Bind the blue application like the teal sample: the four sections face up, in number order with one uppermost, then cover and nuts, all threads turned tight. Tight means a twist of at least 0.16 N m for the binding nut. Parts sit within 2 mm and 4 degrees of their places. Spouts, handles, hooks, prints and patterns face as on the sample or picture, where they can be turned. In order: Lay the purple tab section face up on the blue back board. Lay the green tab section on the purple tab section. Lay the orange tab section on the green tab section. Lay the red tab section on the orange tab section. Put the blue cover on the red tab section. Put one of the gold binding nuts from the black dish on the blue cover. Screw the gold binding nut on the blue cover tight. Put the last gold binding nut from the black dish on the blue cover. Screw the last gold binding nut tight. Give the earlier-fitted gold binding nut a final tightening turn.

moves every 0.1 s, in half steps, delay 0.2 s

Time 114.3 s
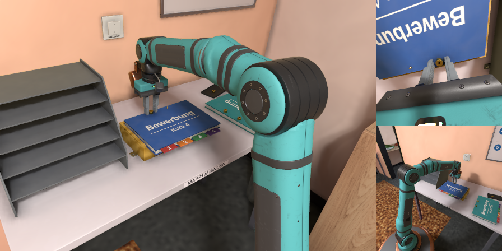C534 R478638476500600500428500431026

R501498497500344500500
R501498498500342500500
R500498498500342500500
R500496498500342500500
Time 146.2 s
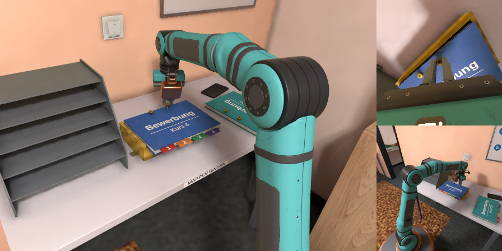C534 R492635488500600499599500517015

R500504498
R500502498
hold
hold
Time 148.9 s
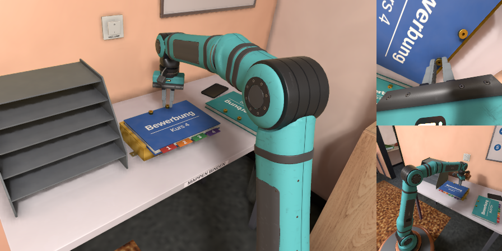C534 R492637487500600500401500512015

R499500498502658499500
R499500499501658499500
R500500497500658500500
R499500497500658500500
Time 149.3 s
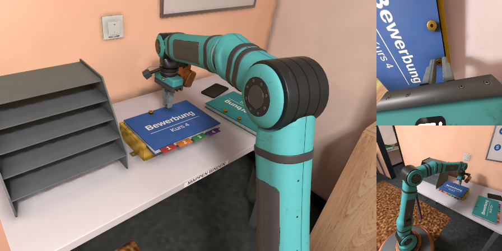C534 R492637487500600500442500581015

R500500498500658500500
R500500498500658500500
R500500498500650500511
R501500497500612500500
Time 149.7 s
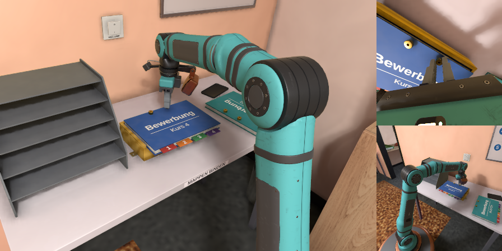C534 R492637488500600500520500598015

hold
hold
R500496497500502500500
R500498497500456500500
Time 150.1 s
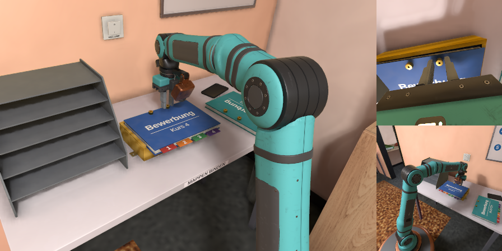C534 R492638488500600500576500565026

R500498497500410500500
R500498497500370500500
R500498497500352500500
R501496497500346500500
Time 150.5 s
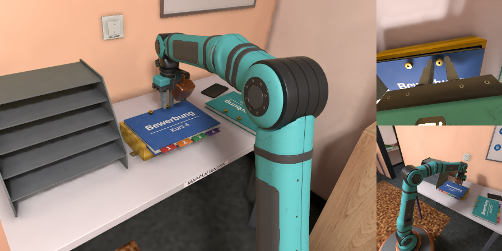C534 R492638488500600500560500580026

R499496498500344500500
R500496498500342500500
R500498498500342500500
R501498498500342500500
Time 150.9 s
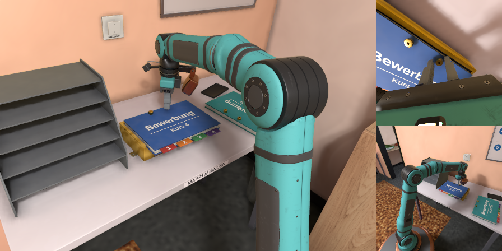C534 R492638488500600500495500600026

R500498496500342500500
R500498497499342502500
R500498497498342501500
R501498497501342502500
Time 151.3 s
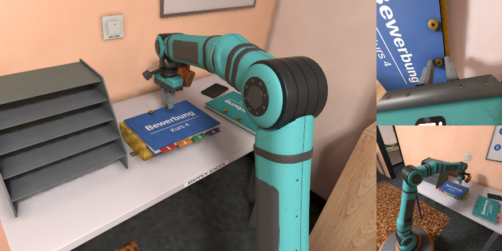C534 R492638488501600500423501564026

R501498498501342502500
R500496496500342502500
R500496498500342500500
R499498497500342500500
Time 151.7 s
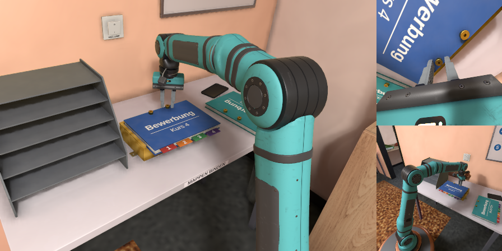C534 R492638488500600500401500486026

R499498497500342500500
R500498497499342501500
R501498497498342501500
R501498497498344501500
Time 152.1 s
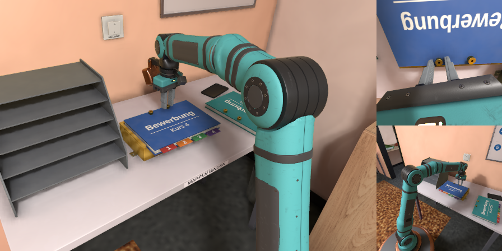C534 R492638488501600500452500412026

R500498498500344500500
R500496498500342500500
R500496498500342502500
R501496498499342502500
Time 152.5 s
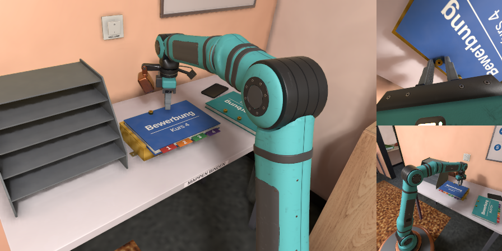C534 R492638488500600500522500403026

R500498497499342502500
R500498497500342500500
R500498496500350500486
R501498497500388500500
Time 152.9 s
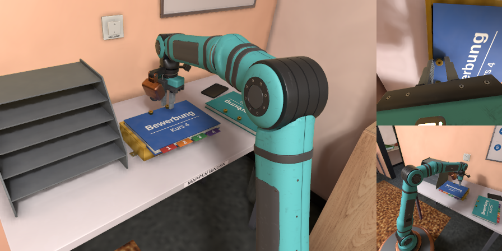C534 R492638488500600500587500451026

hold
hold
hold
R500498498500498500495
